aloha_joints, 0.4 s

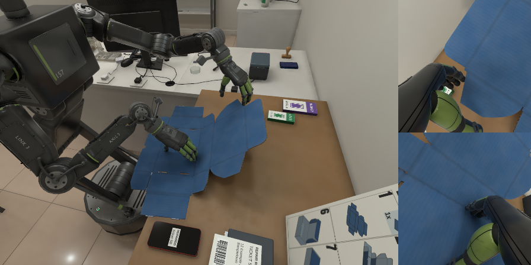R joints 30 18 -47 105 7 -86 49, 494 -73 16, 2 0 -100, 100 0 2, 96, tips 15 -12 123, 21 106 124, 4 105 125, -13 107 122, -28 104 102. L joints 63 18 -42 65 44 -74 7, 662 128 144, -2 1 -100, -93 37 2, 83, tips 15 3 125, 21 -96 125, 4 -96 125, -12 -96 122, -28 -97 106. Torso joints 423. Base. Camera 708 -509 609, -20 67 -72, 97 24 -6
[1.104, 0.308, -0.740, 1.143, 0.765, -1.293, 0.126, 0.87, 0.015, 0.003, 0.125, 0.021, -0.096, 0.125, 0.004, -0.096, 0.125, -0.012, -0.096, 0.122, -0.028, -0.097, 0.106, 0.532, 0.321, -0.823, 1.824, 0.115, -1.500, 0.854, 1.00, 0.015, -0.012, 0.123, 0.021, 0.106, 0.124, 0.004, 0.105, 0.125, -0.013, 0.107, 0.122, -0.028, 0.104, 0.102, 0.423, 0.000, 0.000, 0.000]

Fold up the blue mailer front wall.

[1.103, 0.308, -0.739, 1.145, 0.765, -1.294, 0.127, 0.86, 0.015, 0.003, 0.125, 0.021, -0.096, 0.125, 0.004, -0.096, 0.125, -0.012, -0.096, 0.122, -0.028, -0.097, 0.106, 0.549, 0.432, -0.762, 1.891, 0.292, -1.453, 0.709, 1.00, 0.015, -0.013, 0.123, 0.021, 0.105, 0.124, 0.004, 0.104, 0.126, -0.013, 0.107, 0.122, -0.028, 0.104, 0.102, 0.423, 0.000, 0.000, 0.000]
